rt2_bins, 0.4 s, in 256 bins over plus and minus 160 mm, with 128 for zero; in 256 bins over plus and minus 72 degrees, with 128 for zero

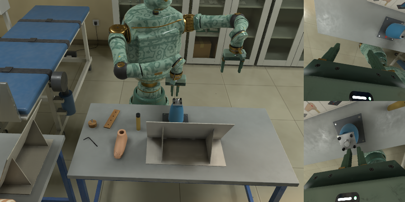R 462 -41 929, 0 0 -100, -45 -89 0, 17. L 541 261 1063, 1 0 -100, -43 -90 0, 85. Base. Camera 1544 -666 1868, -71 32 -62, 40 92 1

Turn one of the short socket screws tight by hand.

0 128 128 128 127 127 204 216 128 128 128 128 128 128 58 128 128 128
